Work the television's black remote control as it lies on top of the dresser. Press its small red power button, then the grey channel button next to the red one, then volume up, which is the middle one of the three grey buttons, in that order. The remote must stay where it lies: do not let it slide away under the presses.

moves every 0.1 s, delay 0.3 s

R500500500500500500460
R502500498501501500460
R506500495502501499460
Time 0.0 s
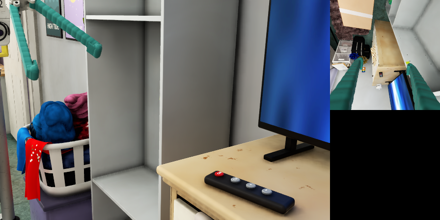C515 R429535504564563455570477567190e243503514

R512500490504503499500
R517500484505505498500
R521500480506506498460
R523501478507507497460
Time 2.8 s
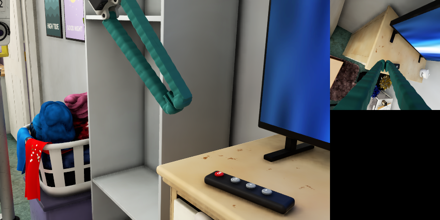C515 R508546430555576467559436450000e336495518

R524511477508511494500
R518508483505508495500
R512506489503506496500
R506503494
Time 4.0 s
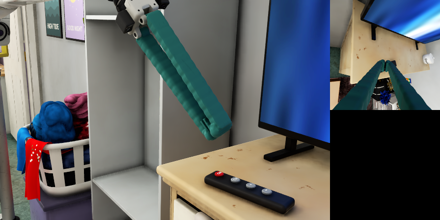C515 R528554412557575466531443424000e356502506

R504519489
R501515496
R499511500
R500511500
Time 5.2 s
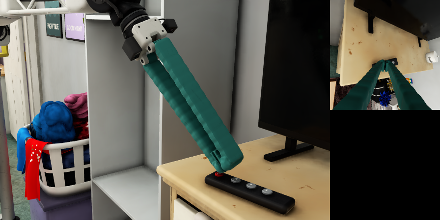C515 R532567402557575467531443424000e362504500

R513507488
R505509495
R501510500
R500511500
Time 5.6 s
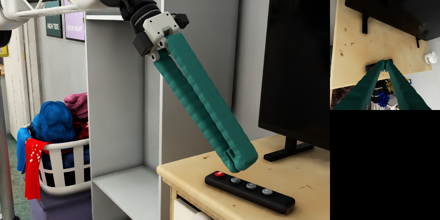C515 R538565397556576467532443424000e369508495

hold
hold
R501496500
R501489500
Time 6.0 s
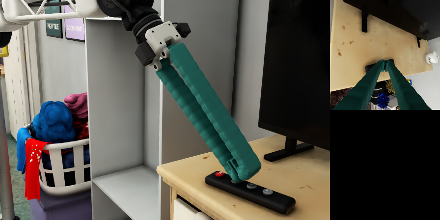C515 R539569396557575466531443424000e369508495

R504487497
R507489492
R512495488
R515500486
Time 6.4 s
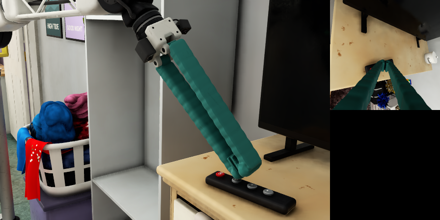C515 R539567396557575466531443424000e370509495

R512506490
R505509495
R501511499
R500511499
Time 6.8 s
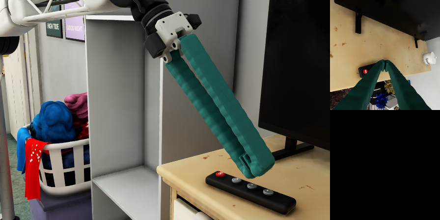C515 R544565392556576467532443424000e376513490

R500506500
R500501500
R500495500
R499489500
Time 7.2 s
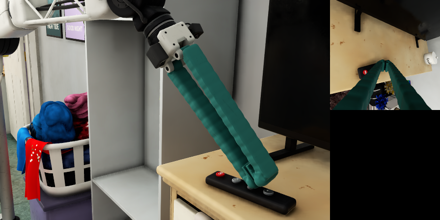C515 R545569390557575466531443424000e377513490

R499484500
R500483500
R500489500
R500496500
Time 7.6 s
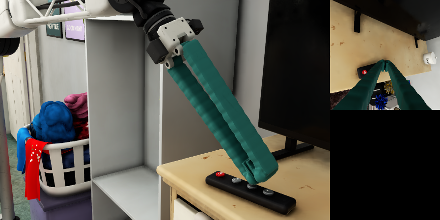C515 R545567390557575466531443424000e377513490

hold
hold
R498492501500500500540
R494482503500500500540
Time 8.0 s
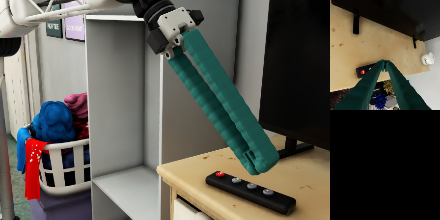C515 R545563390557575467531443424000e378514489

R487468507500500500540
R480457512500500500540
R473454516500500500540
R469458518500500500540
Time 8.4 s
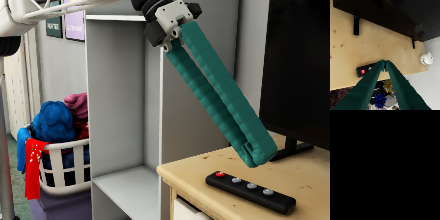C515 R544559391557575466531443424000e378513490

R468465518501500500540
R470473517501500500540
R478483512500500500540
R486489508500500501540
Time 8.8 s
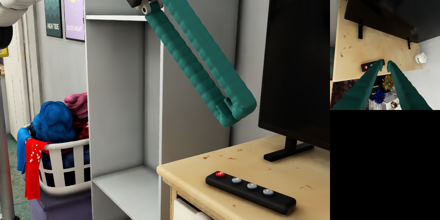C515 R532539398557575466531442424023e370509494

R494496503501500501540
R499500501501500501540
R500499500500500500540
R500500500500500500540
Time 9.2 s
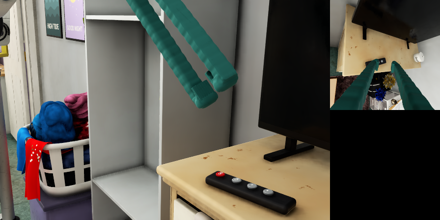C515 R524533403557575466531442424059e362505499

R499499500500500500540
R500500500500500500540
R500500500500500500540
R500500500500500500540
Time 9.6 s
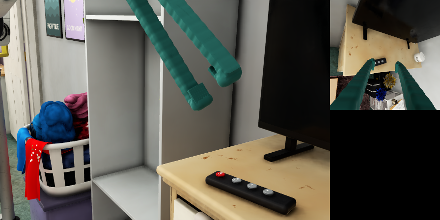C515 R524533403557575467531443424095e362505499

R500499500500500500540
R500500500500500500540
R500500500500500500540
R500500500500500500540
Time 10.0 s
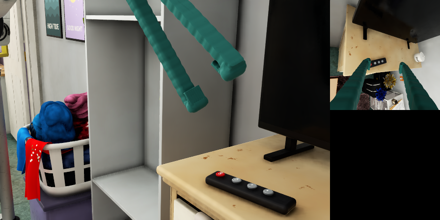C515 R524533403557575467531443424131e362505499

R500500500500500500536
hold
hold
hold
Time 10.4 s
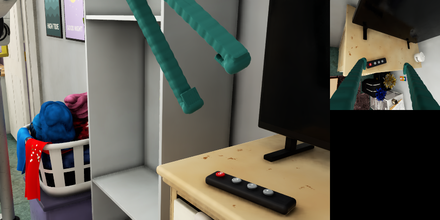C515 R524533403557575467531443424167e362505498

hold
hold
hold
hold
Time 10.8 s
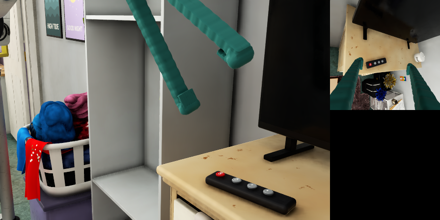C515 R524533403557575467531443424190e362505499

hold
hold
hold
hold
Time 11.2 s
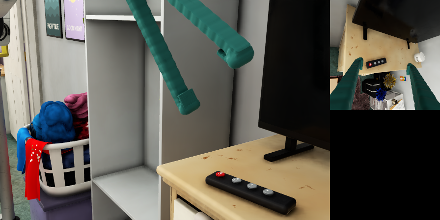C515 R524533403557575467531443424190e362505498

hold
hold
